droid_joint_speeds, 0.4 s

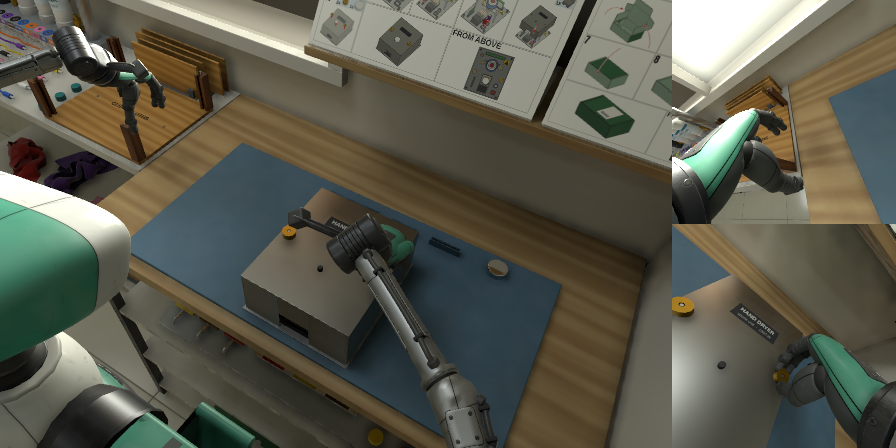R joints 133 67 -111 124 73 -69 59, 508 -207 133, 0 -1 -100, 100 4 0, 14, tips 9 32 123, 24 58 124, 3 63 126, -10 43 56, -22 42 51. L joints 143 69 -122 99 79 -68 46, 583 377 170, 0 -1 -100, -97 -26 0, 79, tips 14 0 124, 24 -94 125, 7 -94 126, -10 -40 66, -22 -39 60. Torso joints 185. Base. Camera 40 -391 811, 58 32 -75, 52 -85 4

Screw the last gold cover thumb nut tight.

[-0.02, 0.02, 0.02, -0.01, 0.05, 0.07, -0.18, 0.99, -0.013, -0.036, 0.018, 0.001, 0.017, 0.006, 0.002, 0.016, 0.005, 0.000, 0.000, 0.000, 0.000, 0.000, 0.000, 0.00, 0.00, 0.00, 0.00, 0.00, 0.00, -0.01, 0.18, 0.000, 0.000, 0.000, 0.000, 0.000, 0.000, 0.000, 0.000, 0.000, 0.000, 0.000, 0.000, 0.000, 0.000, 0.000, 0.000, 0.000, 0.000, 0.000]
